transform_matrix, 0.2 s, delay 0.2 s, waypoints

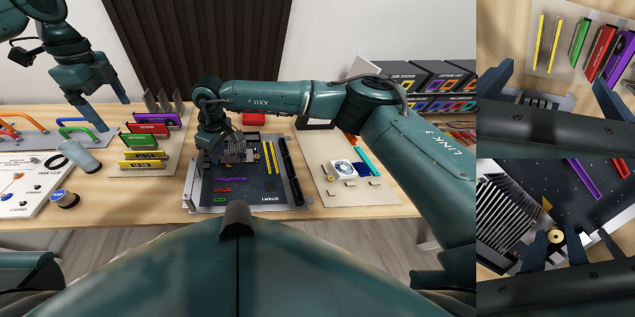R 435 64 46, 0 0 -100, -88 47 0, 26. L 460 318 192, 0 0 -100, 100 3 0, 110. Base. Head 0 50. Camera 106 0 427, 64 0 -77, 0 -100 0
right matrix: -0.469 -0.883 -0.001 0.435 -0.883 0.469 0.002 0.064 -0.002 0.002 -1.000 0.046; gripper: 0.026
left matrix: -0.026 1.000 -0.002 0.460 1.000 0.026 -0.002 0.318 -0.002 -0.002 -1.000 0.192; gripper: 0.110
base: 0.000 0.000 0.000
head: -0.002 0.872

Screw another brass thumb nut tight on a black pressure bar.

right matrix: -0.473 -0.881 -0.001 0.435 -0.881 0.473 0.002 0.064 -0.001 0.002 -1.000 0.046; gripper: 0.011
left matrix: -0.025 1.000 -0.002 0.461 1.000 0.025 -0.002 0.318 -0.002 -0.002 -1.000 0.191
